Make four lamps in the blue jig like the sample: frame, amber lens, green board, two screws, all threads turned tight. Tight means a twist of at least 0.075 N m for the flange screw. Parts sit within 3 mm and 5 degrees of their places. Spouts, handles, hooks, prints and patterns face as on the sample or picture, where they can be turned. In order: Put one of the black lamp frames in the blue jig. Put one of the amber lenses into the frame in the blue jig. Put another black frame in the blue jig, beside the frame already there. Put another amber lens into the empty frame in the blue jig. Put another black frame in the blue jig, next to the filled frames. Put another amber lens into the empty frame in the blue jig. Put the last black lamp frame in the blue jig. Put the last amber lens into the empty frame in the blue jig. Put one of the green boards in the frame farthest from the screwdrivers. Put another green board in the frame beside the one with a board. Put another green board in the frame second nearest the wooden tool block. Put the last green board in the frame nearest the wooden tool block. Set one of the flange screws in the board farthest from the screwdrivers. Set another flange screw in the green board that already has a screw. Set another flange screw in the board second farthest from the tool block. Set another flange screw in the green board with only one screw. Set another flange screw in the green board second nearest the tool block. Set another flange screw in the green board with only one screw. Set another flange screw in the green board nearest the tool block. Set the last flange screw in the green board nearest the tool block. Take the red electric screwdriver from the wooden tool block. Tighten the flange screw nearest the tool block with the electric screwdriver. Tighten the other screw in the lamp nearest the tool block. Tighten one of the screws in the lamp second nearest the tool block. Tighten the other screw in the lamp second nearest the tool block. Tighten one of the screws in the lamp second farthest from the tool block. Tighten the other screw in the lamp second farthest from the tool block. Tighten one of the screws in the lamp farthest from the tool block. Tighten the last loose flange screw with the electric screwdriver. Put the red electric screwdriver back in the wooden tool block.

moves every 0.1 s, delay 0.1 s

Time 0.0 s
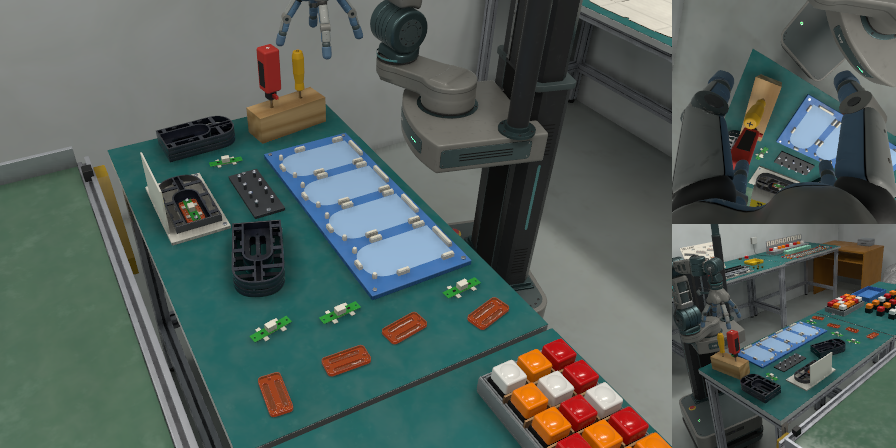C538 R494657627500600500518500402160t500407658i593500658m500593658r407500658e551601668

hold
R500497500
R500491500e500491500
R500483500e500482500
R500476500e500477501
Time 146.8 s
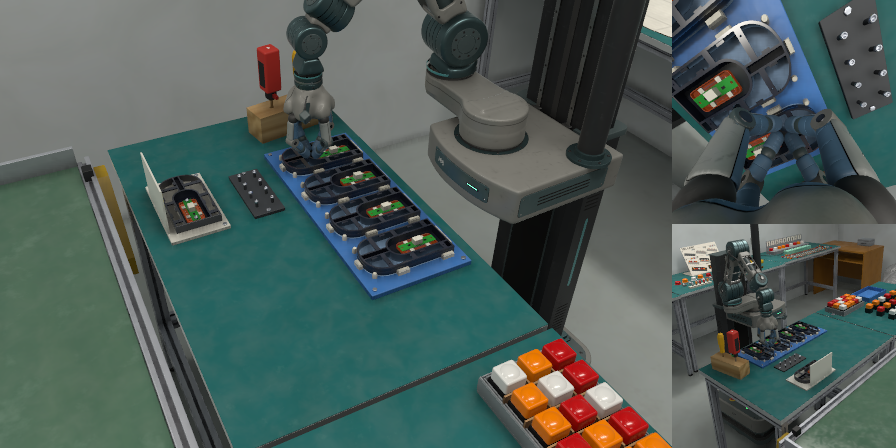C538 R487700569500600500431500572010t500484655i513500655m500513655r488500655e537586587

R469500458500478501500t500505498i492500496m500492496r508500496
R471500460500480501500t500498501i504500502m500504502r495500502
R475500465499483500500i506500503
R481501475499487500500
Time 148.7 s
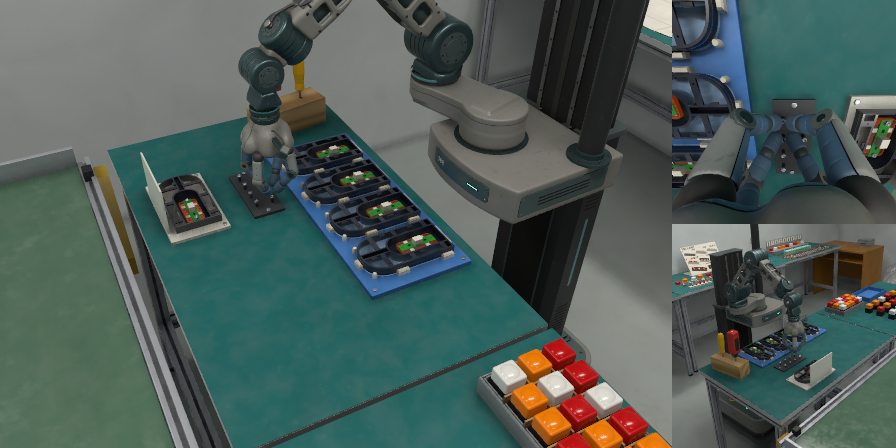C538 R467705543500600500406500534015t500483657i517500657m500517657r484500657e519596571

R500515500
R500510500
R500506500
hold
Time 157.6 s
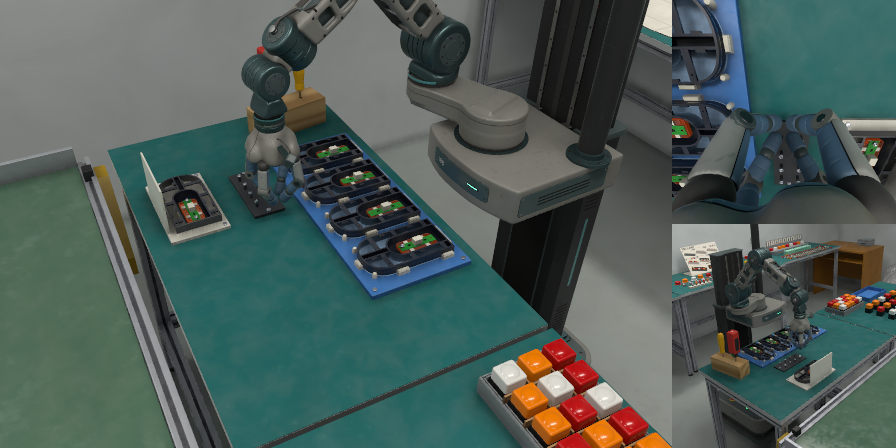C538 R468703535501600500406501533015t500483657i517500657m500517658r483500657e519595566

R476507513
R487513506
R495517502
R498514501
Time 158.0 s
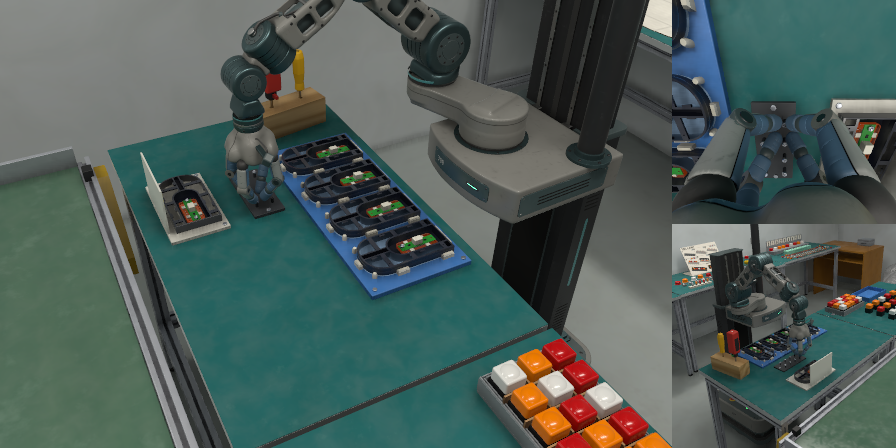C538 R460707540501600500406501533015t500483657i517500657m500517658r483500657e512600567

R500509500
hold
hold
hold
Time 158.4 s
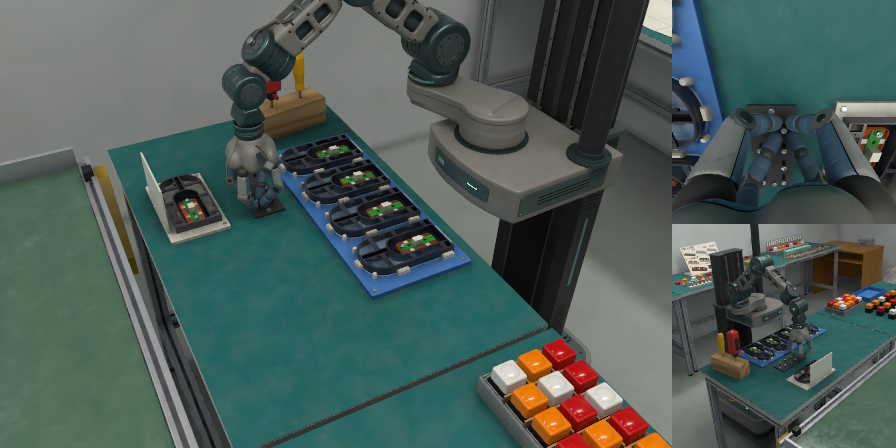C538 R459710540500600500406500533015t500483657i517500657m500517658r483500657e511602566

Rt500504500i495500500m500495500r504500500
hold
R500500500t500505500
Rt500502499i497500498m500497498r502500499
Rm500497498r502500499
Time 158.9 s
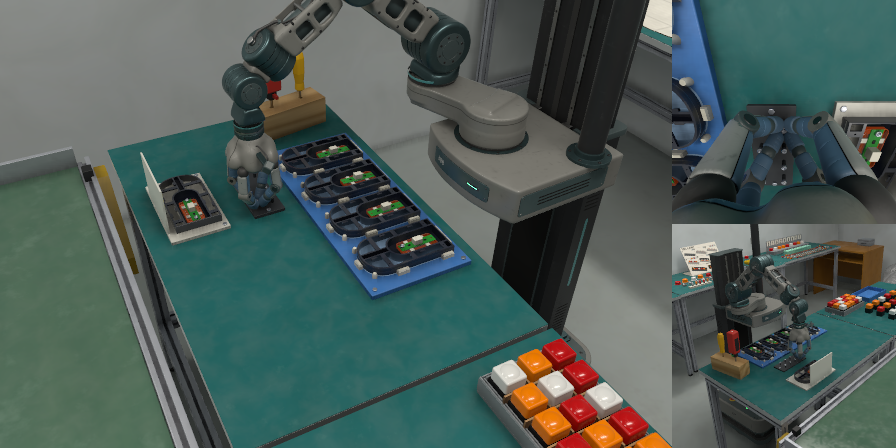C538 R459710540500600500406500533007t500487657i513500658m500513658r486500657e511602566

hold
Ri498500499
Rm500498499
hold
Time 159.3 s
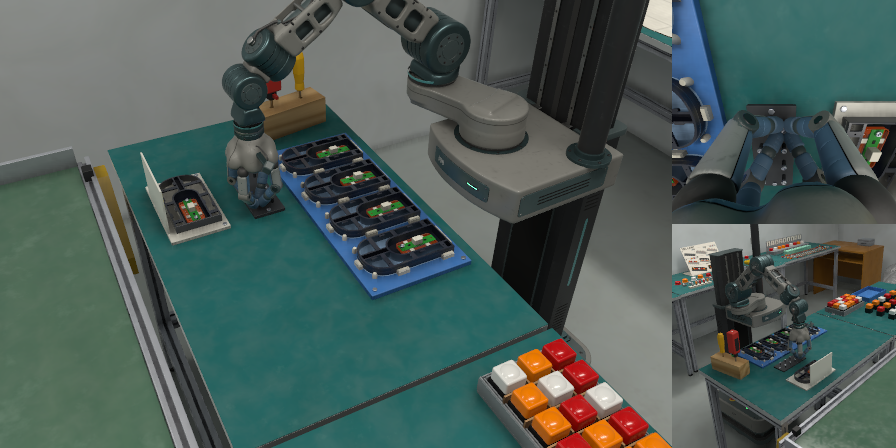C538 R459710540500600500406500533007t500487657i513500657m500513657r487500657e511602566

hold
R500496500
R500491500
R501483500
R503478499
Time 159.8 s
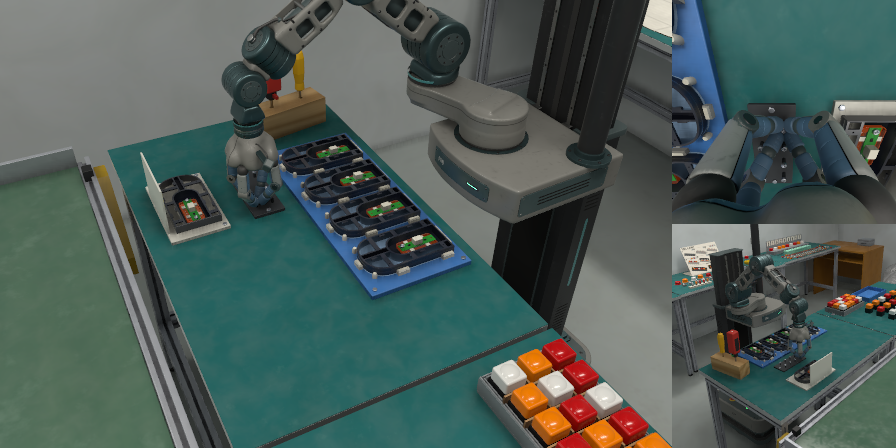C538 R459709540500600500406500533007t500487657i513500657m500513657r487500657e512601567

R509482497i499500500
R517490493
R529496490
R538499487i498500499
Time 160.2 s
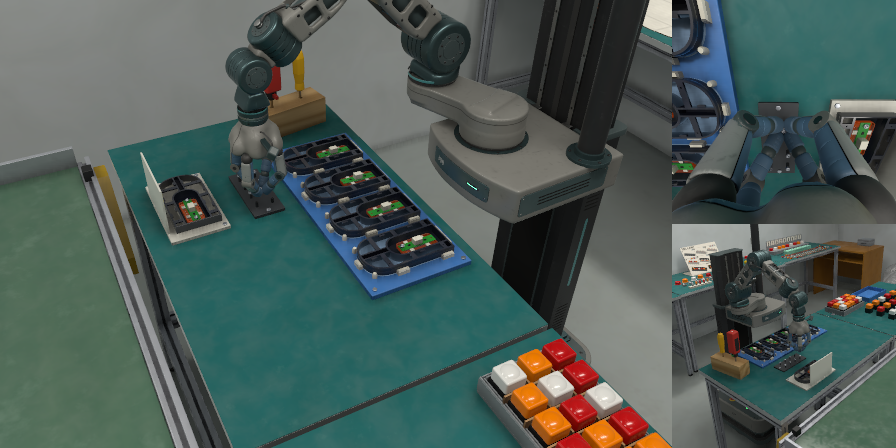C538 R463702538500600500406500533007t500487657i513500657m500513657r487500657e516597568

R545499484
R548500482e527489499
R550500482e526491499
R550500483e525492498
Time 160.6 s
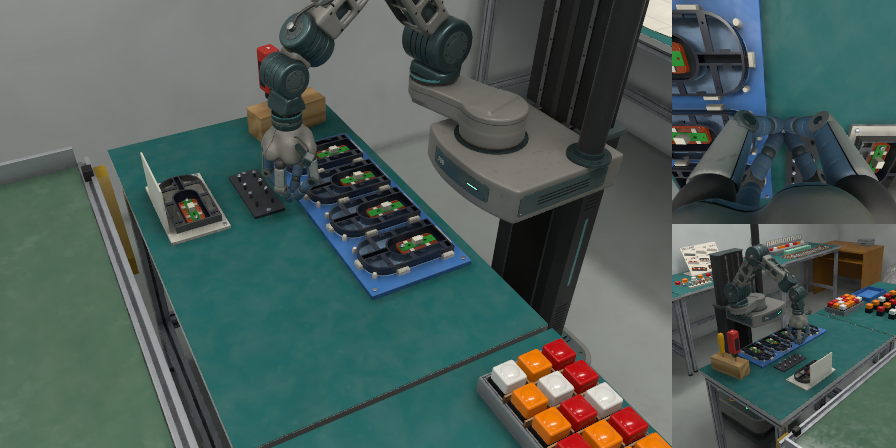C538 R481701531500600500406500533007t500487657i513500657m500513657r487500657e527592567

R550500482
R550500482
R550500482r502500499
R549500482
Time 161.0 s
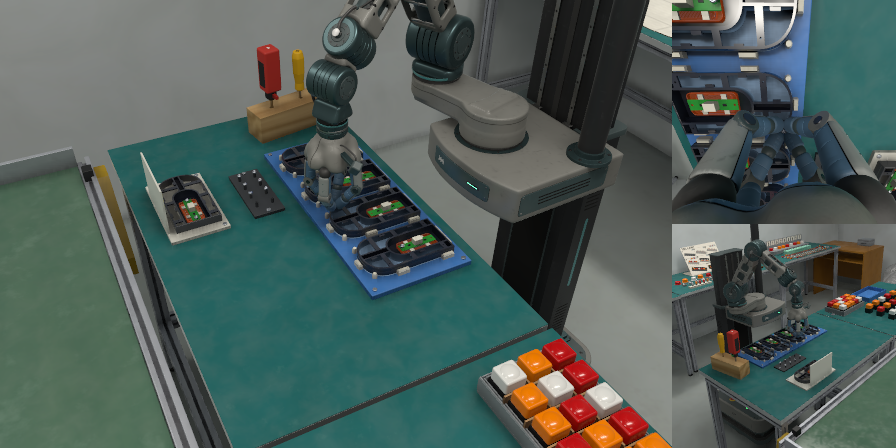C538 R503701523500600500406500533007t500487657i513500657m500513657r487500657e537588565

R549500482
R550500482
R550500483
R549500482
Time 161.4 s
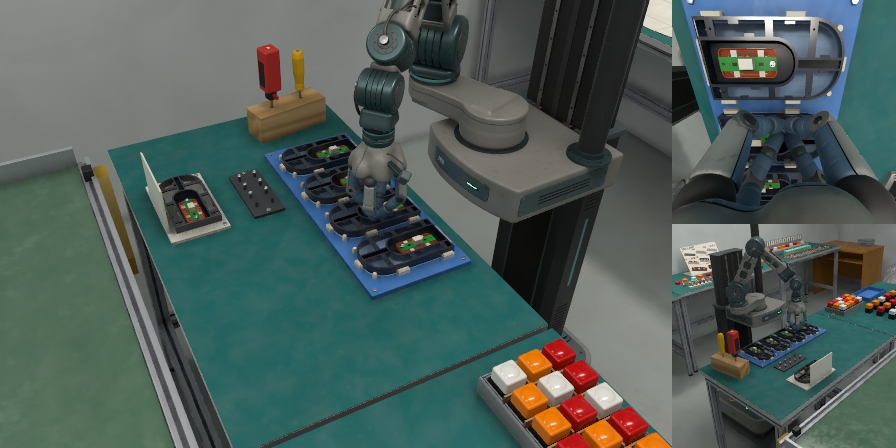C538 R524701515500600500406500533007t500487657i513500657m500513657r487500657e545586563

R545500484
R539500486e504496489
R530500490e499496489
R519501492e499497490
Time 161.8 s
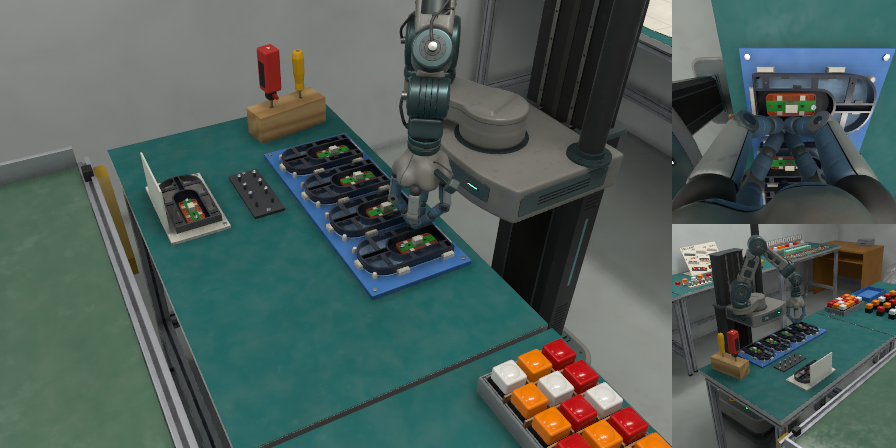C538 R544701509500600500406500533007t500487657i513500657m500513657r487500657e549584559

R510503496
R503504499
R500504500
hold
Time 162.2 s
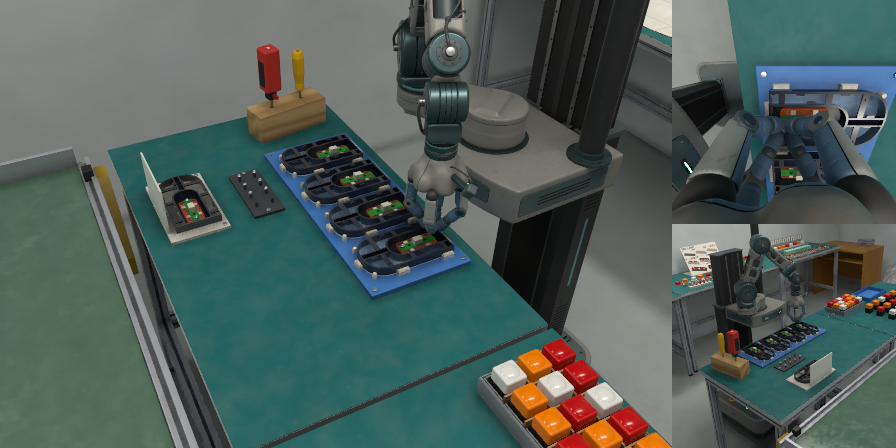C538 R549702506500600500406500533007t500487657i513500657m500513657r487500657e549584555

hold
hold
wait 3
R500502500
R500504500
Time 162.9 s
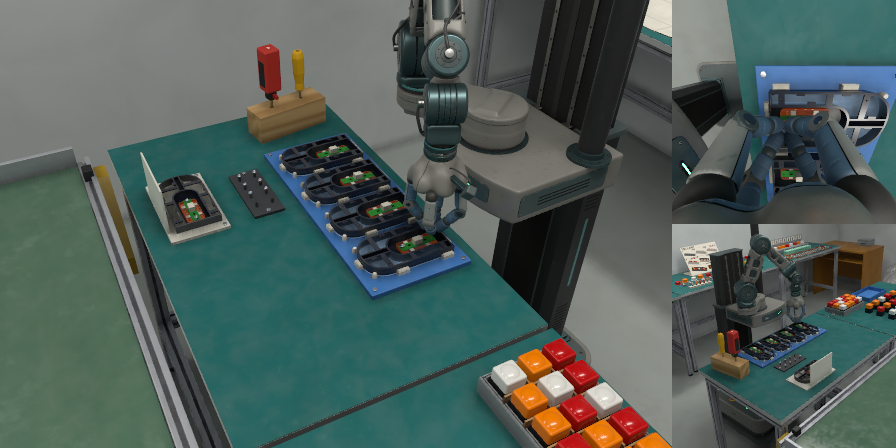C538 R549703506500600500406500533007t500487657i513500657m500513657r487500657e549584555

R500508500
R500511501
R500510501500501500500
R500506500
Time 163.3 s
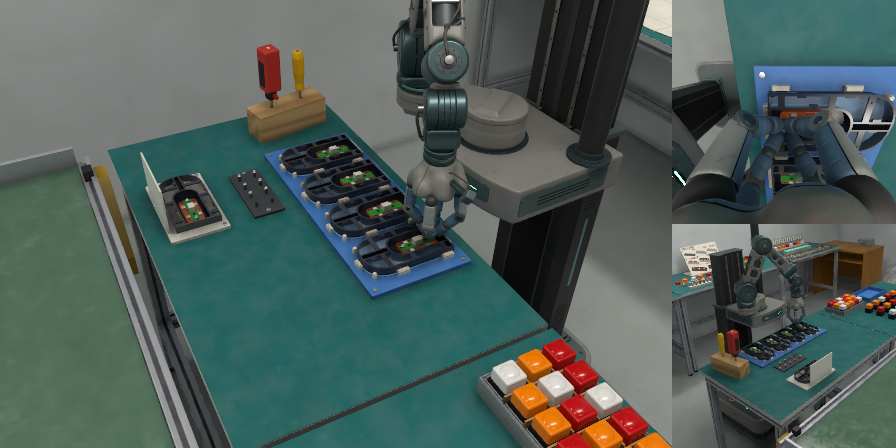C538 R549706506500600500406500533007t500487657i513500657m500513657r487500657e549585552

R500503500
hold
hold
hold
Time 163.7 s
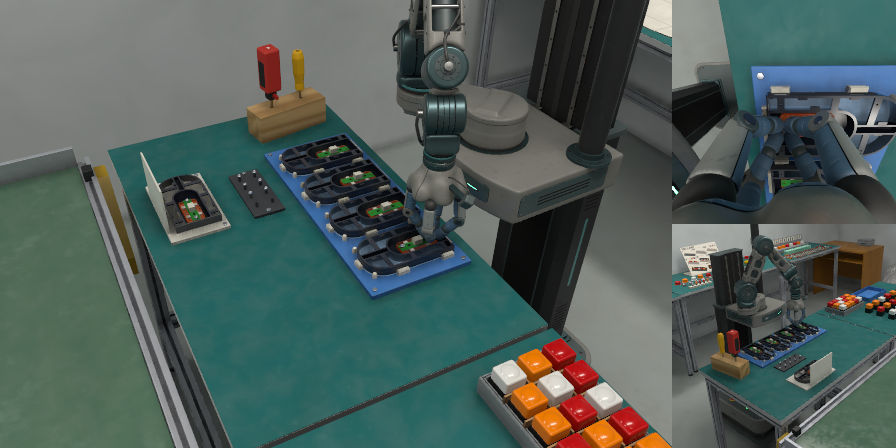C538 R549708506500600500406500534007t500487657i513500657m500513657r487500657e549586551

Ri499500500m500499500r501500500
Rt500500501i499500500m500501500r499500500
Rt500498500i501500500
Rm500501500r499500500
Rr499500500
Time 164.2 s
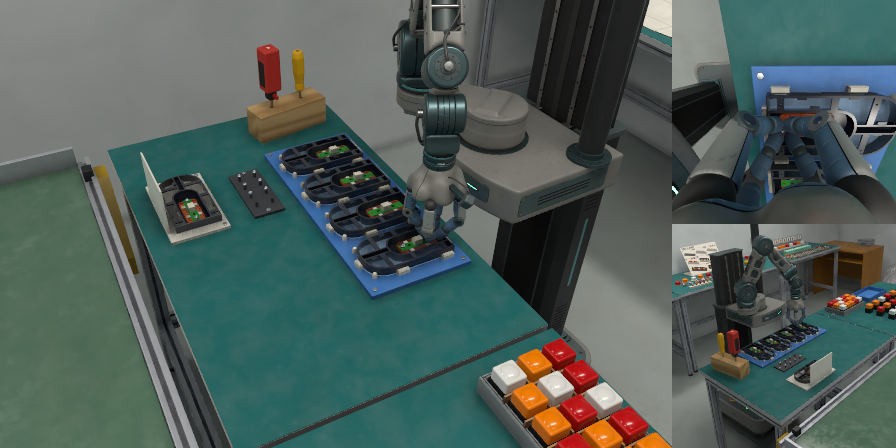C538 R549708506500600500406500534008t500486657i513500657m500514657r486500657e549586551

Rt500501500i501500500
Rt500501500
Ri501500500m500501500
Ri501500500
Rt500499500m500501500
hold
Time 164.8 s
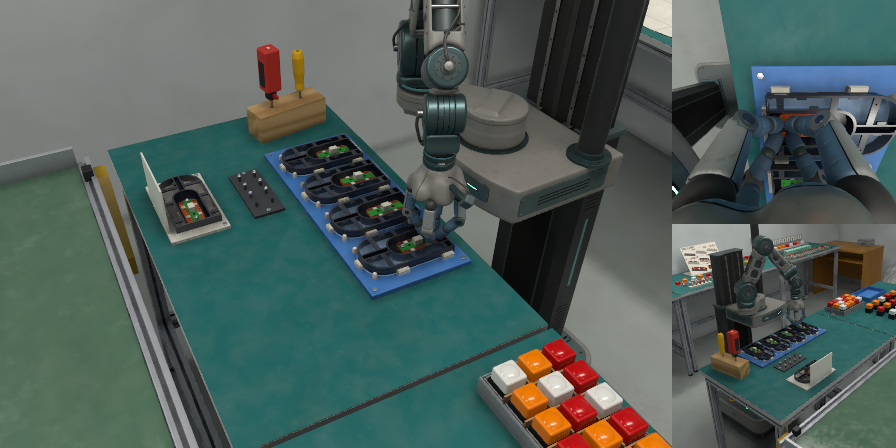C538 R549708506500600500406500534010t500486657i515500657m500515657r485500657e549586551

R500497500
R500493500
R498489501t500499500i501500500m500502500r499500500
R495486503i502500500r498500500
R488489507t500498500
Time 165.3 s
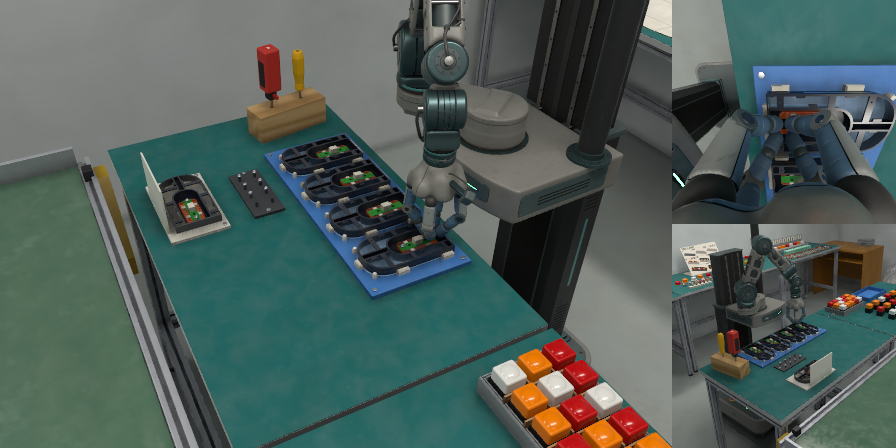C538 R549705506500600500406500534011t500485657i515500657m500515657r485500657e549585553

R477494512
R466499517
R458500521
R454500524
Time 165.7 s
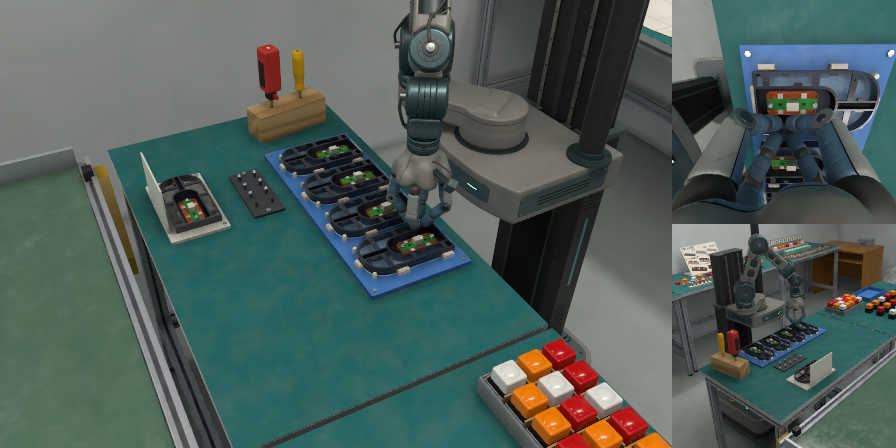C538 R539702511500600500406500534014t500483657i517500657m500517657r483500657e547583559

R452500525
R451500525
R451500525
R451500525
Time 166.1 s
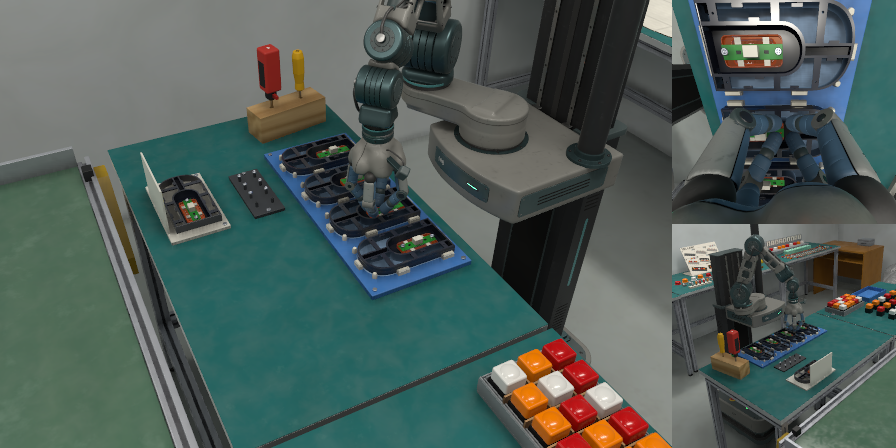C538 R519702522501600500406501534015t500483657i517500657m500517657r483500657e542583565

R451500525
R451500525
R451500525
R452500525
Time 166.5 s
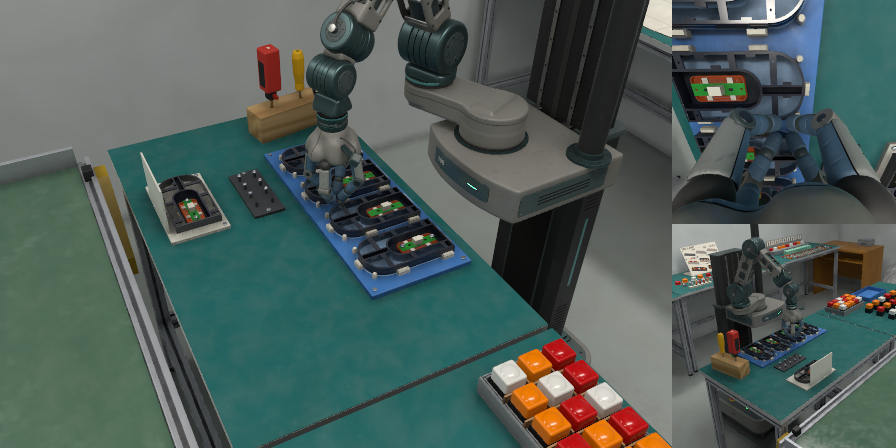C538 R498702533501600500406501534015t500483657i517500657m500517657r483500657e534585568

R452500525500500501500e479512508
R452500524
R454500524
R461503519
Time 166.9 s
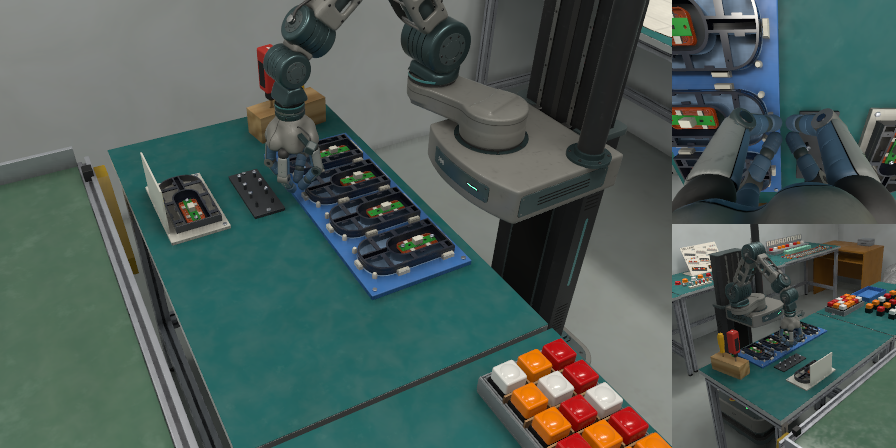C538 R478702544501600500406501534015t500483657i517500657m500517657r483500657e525590572

R471508515
R481512510
R490517504
R497517501
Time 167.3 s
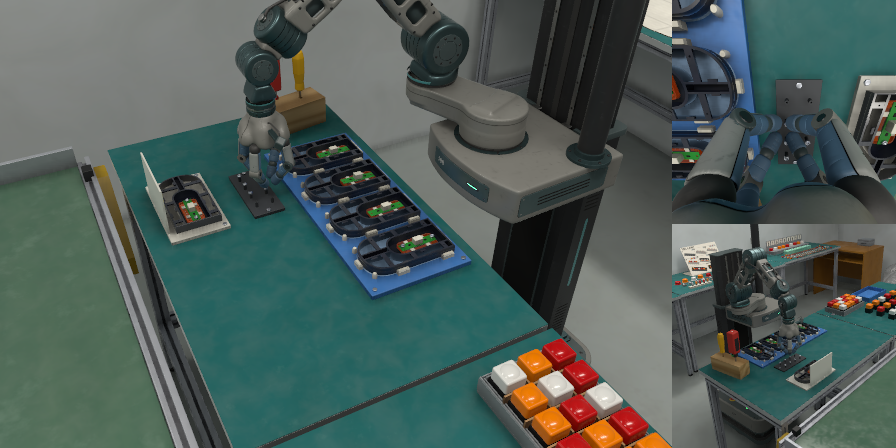C538 R464705551501600500406501534015t500483657i517500657m500517657r483500657e516594573

R500511500
R500505500
hold
hold
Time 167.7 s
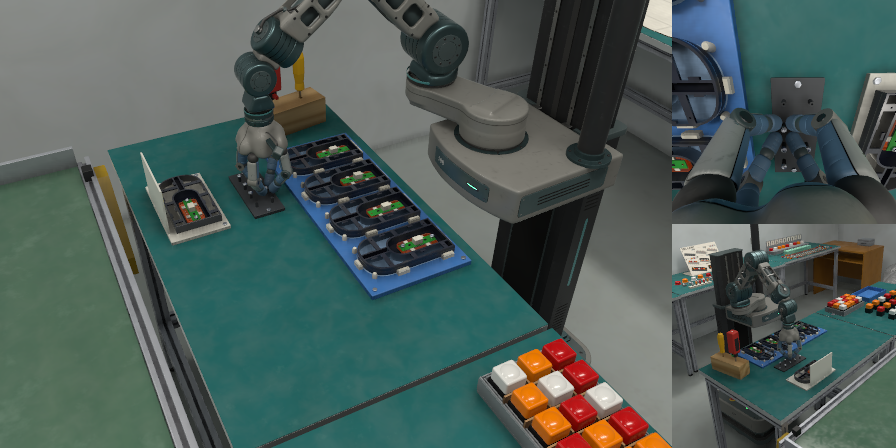C538 R463710552500600500406500534015t500483657i517500657m500517657r483500657e513597572

Rt500504500i496500500m500495500r504500500
hold
Ri496500500
Rt500501500i498500499m500498499
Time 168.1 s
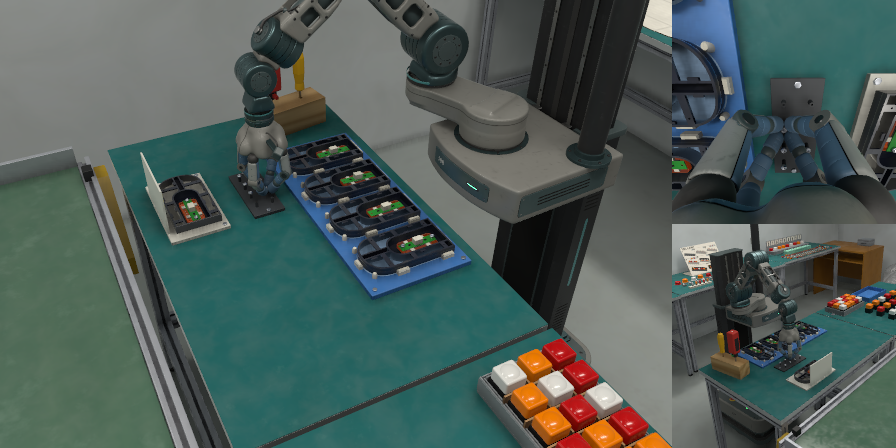C538 R463710552500600500406500534008t500486657i514500657m500513658r486500657e513597572

Ri498500499m500497499r502500499
Rt500501500i497500499
Rm500497499
Ri498500499r502500499
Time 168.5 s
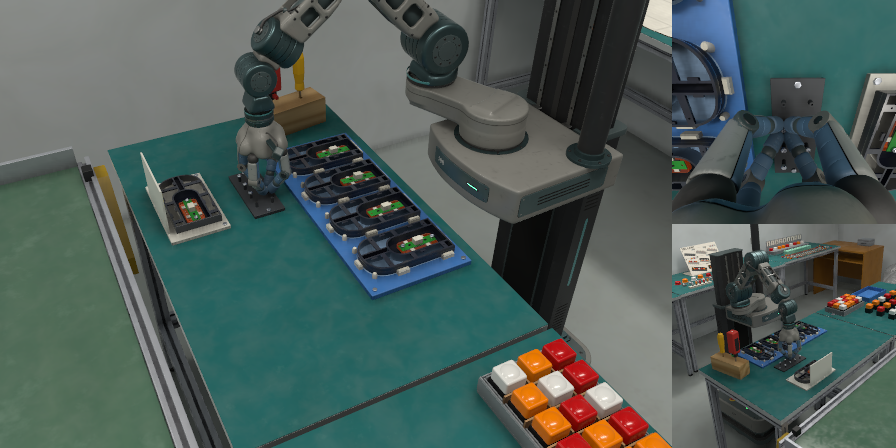C538 R463710552500600500406500534007t500486657i513500657m500512657r487500657e513597572

hold
hold
R500497500t500502499
R501491500
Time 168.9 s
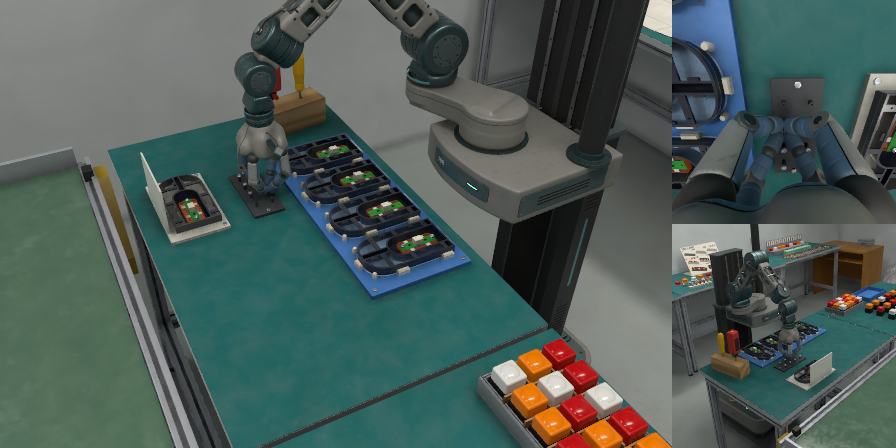C538 R463710552500600500406500534007t500486657i513500657m500512657r487500657e513597572

R502483500
R503478499t500501499
R509482497
R518490495
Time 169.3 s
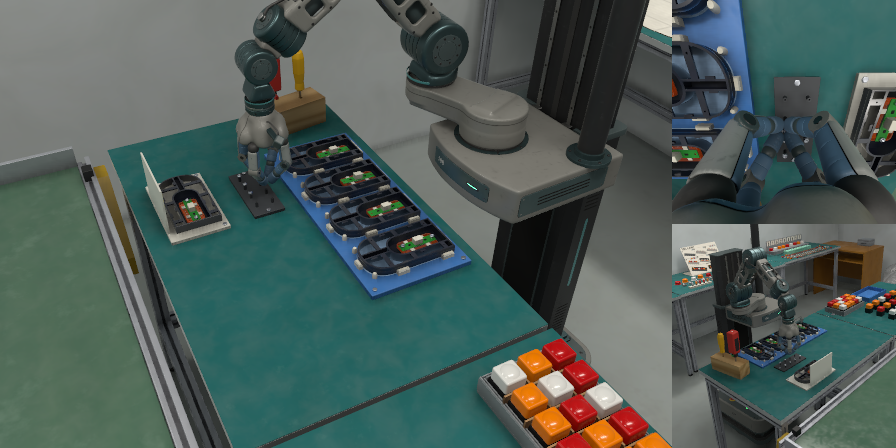C538 R464703551500600500406500534006t500487657i513500657m500512657r487500657e517594573

R531496494
R541499492
R548500490
R551500488e530490504
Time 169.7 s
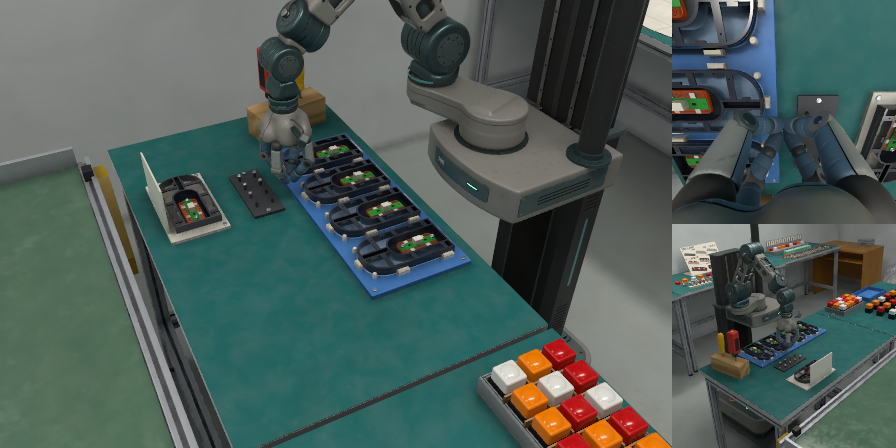C538 R479701548500600500406500534006t500487657i513500657m500512657r487500657e525589574

R552500488
R552499489
R551500489
R551500488
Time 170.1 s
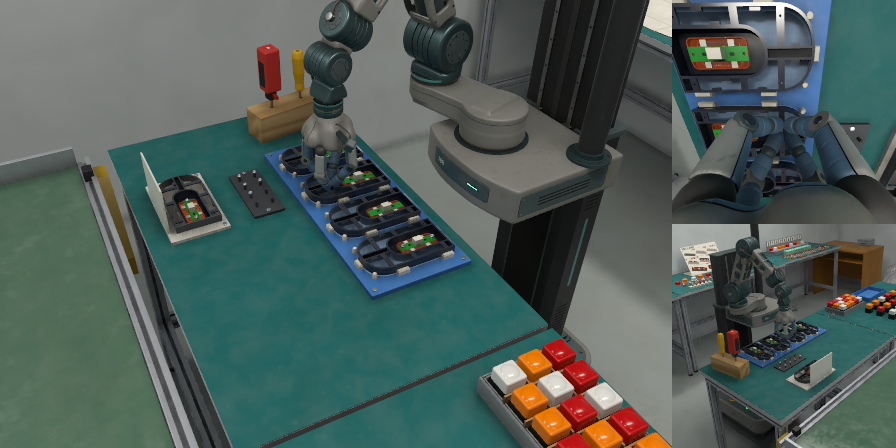C538 R501701543499600500406499534006t500487657i513500657m500512657r487500657e538584575

R552500489e524496506
R551500489e525498507
R548500490e522499505
R543500490
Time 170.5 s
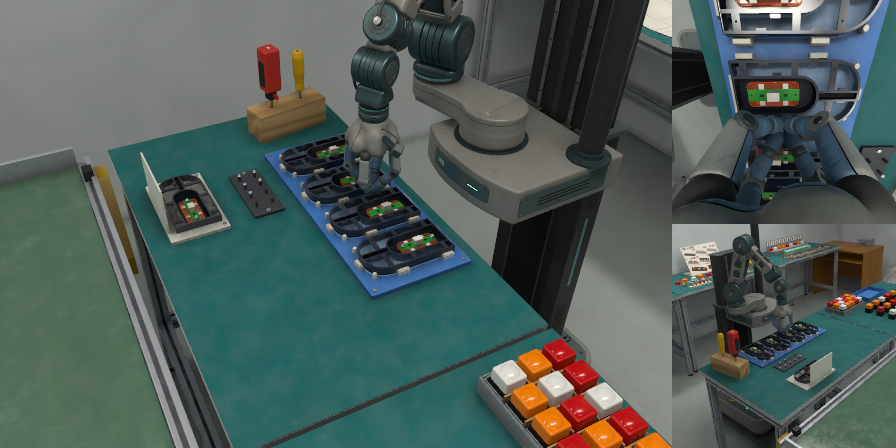C538 R523701538499600500406499534006t500487657i513500657m500512657r487500657e549582577

R532501492
R520501495
R510503498
R504504499
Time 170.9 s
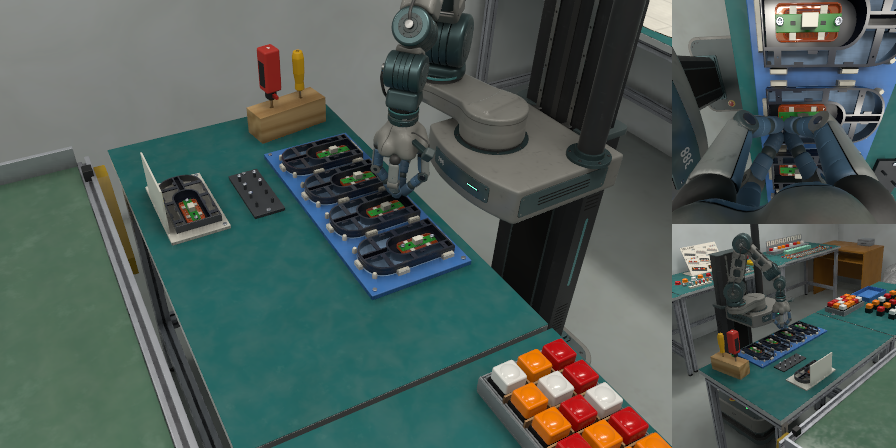C538 R535702535499600500406499534006t500487657i513500657m500512657r487500657e554581578

hold
R500501500
hold
hold
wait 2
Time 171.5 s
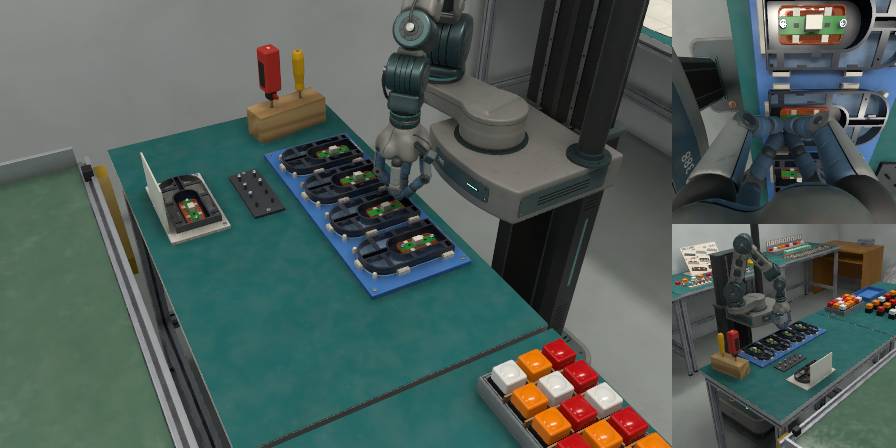C538 R535703535500600500406500534006t500487657i513500657m500512657r487500657e553581577

hold
R500502500
R499505500
R499509500
R500511500
R500509501
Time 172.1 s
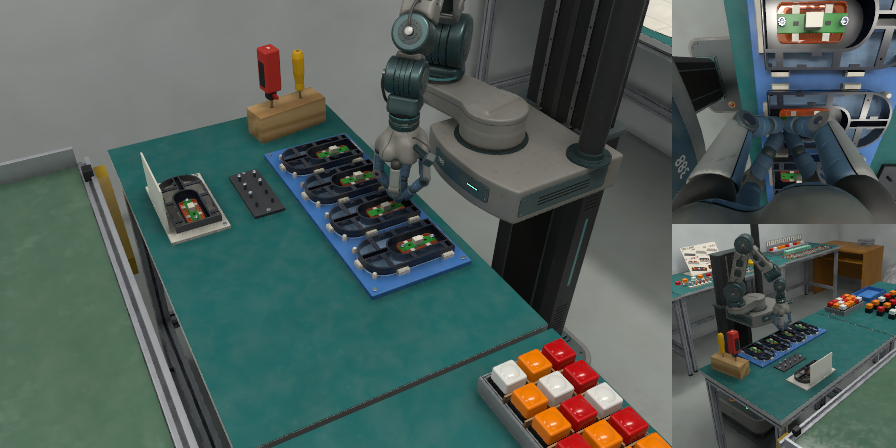C538 R535705535500600500406500534006t500487657i513500657m500512657r487500657e552582575

R500506500
R500503500
hold
hold
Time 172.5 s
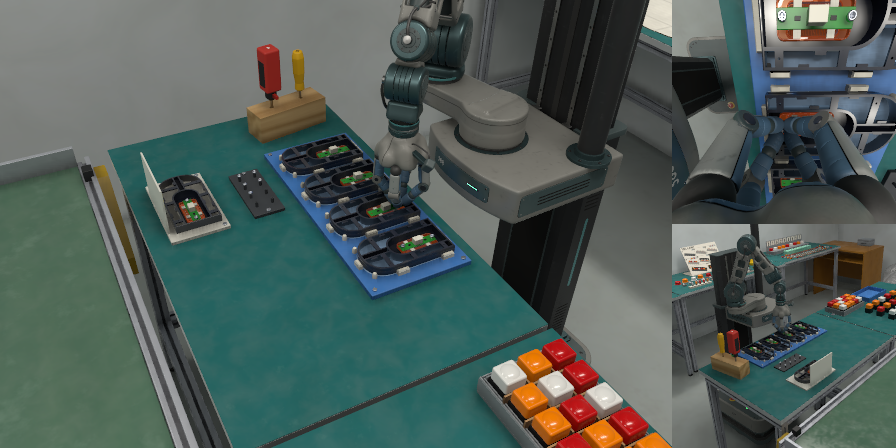C538 R535708535500600500406500534006t500487657i513500657m500512657r487500657e551583572

Ri499499500m500498499r502499499
Ri499500500m500499500r501500500
Rt500499500i501500500m500501500r499500500
Rt500498500i501500500m500502500r498500500
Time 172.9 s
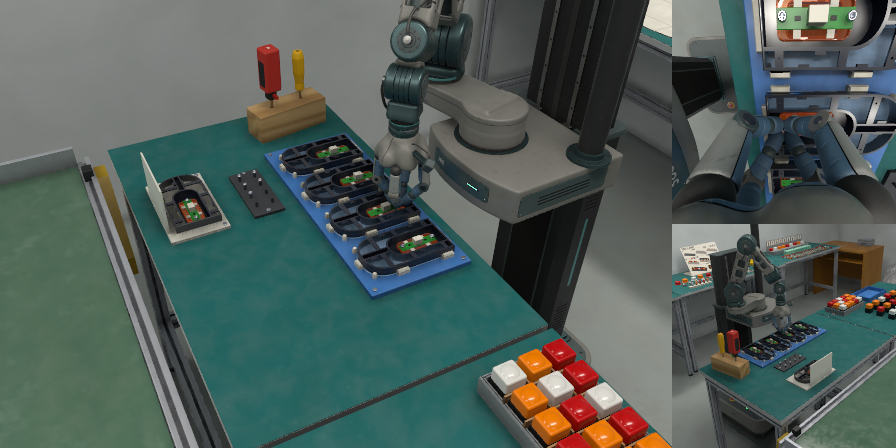C538 R535708535500600500406500534007t500487657i513500657m500513658r487500657e551583572

hold
hold
Ri501500500m500502500
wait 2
R500496500i501500500
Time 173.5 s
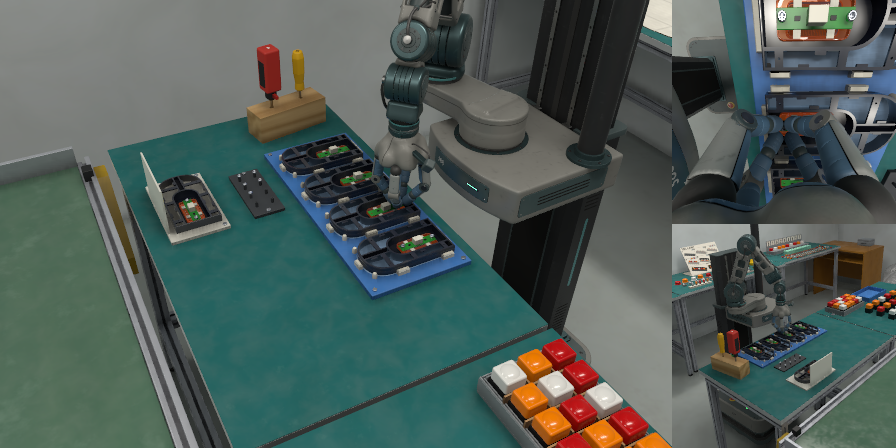C538 R535708535500600500406500534011t500485657i514500657m500515658r485500657e551583573

R500491500i502500500m500502500r499500500
R497487501t500499500
R492486501m500501500r499500501
R482491502t500499501r499500501
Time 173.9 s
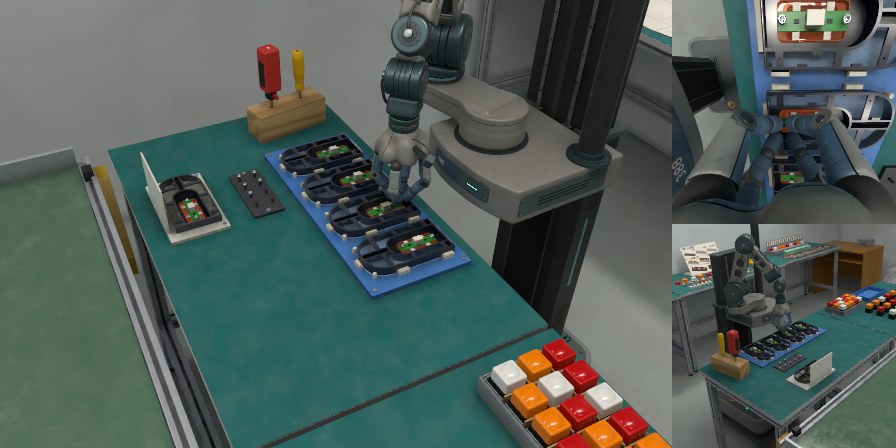C538 R535704535500600500406500534013t500485657i516500657m500517658r485500657e552582576

R471497504
R460500506r499500500
R452500507
R448500508
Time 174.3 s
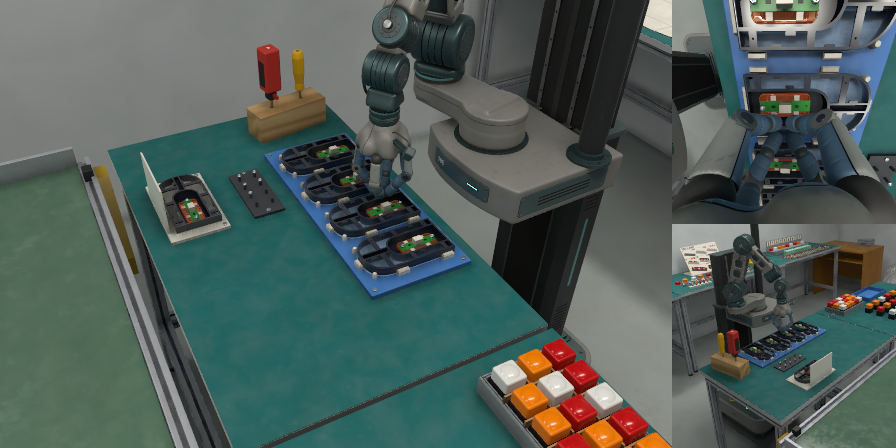C538 R523702537500600500406500534014t500483658i516500657m500517658r484500658e549582576

R447500508
R447500508
R447500508
R447500508e474512497
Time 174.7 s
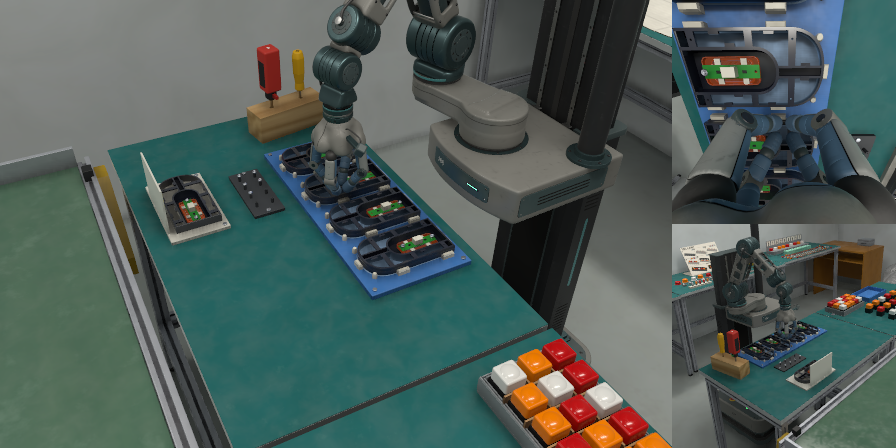C538 R501702540501600500406501534014t500483658i516500657m500517658r483500658e538585574

R448500507e473515497
R448500508
R448500508
R450501507
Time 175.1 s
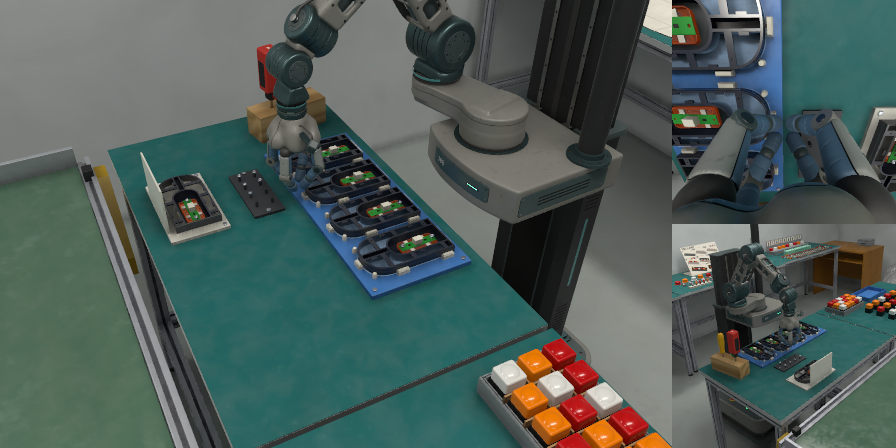C538 R478702544501600500406501534014t500483658i516500657m500517658r483500658e526591573

R454502506
R464506505
R475510504
R487515502
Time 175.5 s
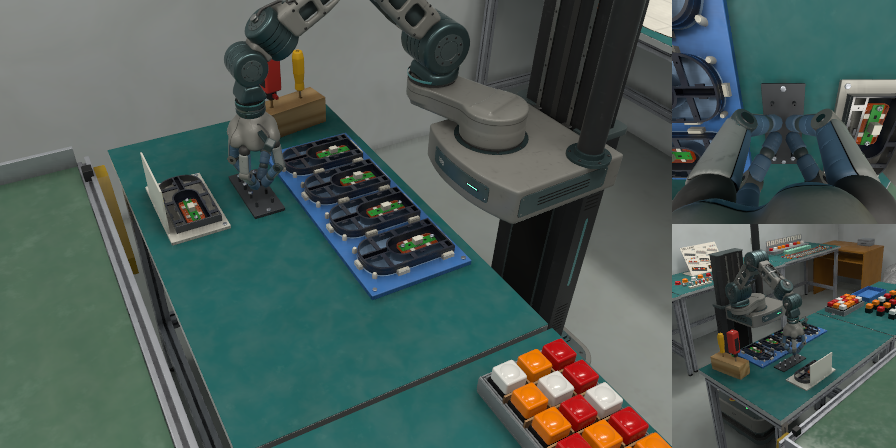C538 R459703547501600500406501534014t500484658i516500657m500517658r483500658e513597571

R495517500
R499514499
R500508500
hold
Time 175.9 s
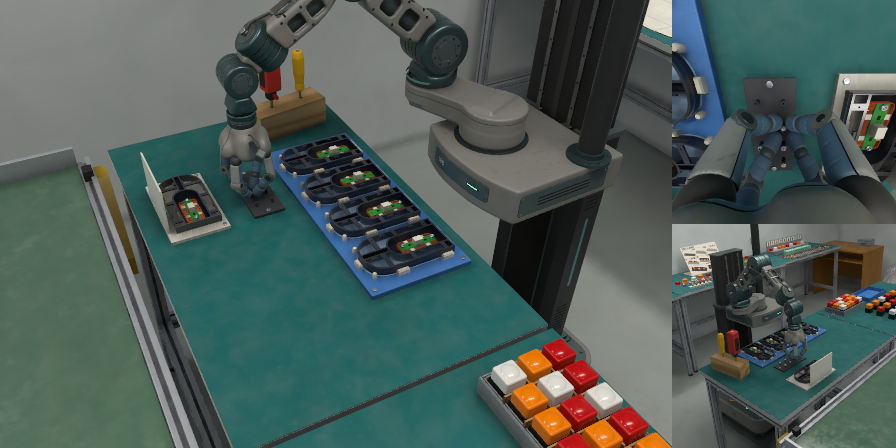C538 R455710548500600500406500534014t500484658i516500657m500517658r483500658e509601570

hold
R500500500
Rt500505500i495500500m500495500r505500500
Rt500503499i497500499m500496499r503500499
Rt500504500i496500500m500495500r504500500
